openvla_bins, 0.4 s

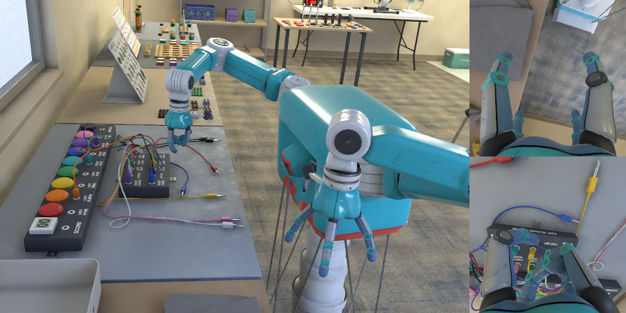R -177 -27 1485, -8 91 41, -51 32 -80, 28, tips 0 -27 114, -12 0 96, 0 15 123, 18 0 75. L 168 159 845, -6 91 41, 31 -38 87, 126, tips 0 73 123, 73 0 123, 0 -73 123, -73 0 123. Base. Camera 1506, 6 -91 -41

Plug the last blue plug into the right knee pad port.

130 136 138 102 177 117 58 128 128 128 128 128 128 128 128 128 128 128 128 128 128 128 128 128 128 255 128 128 128 128 128 128 128 128 128 128 128 128 128 128 128
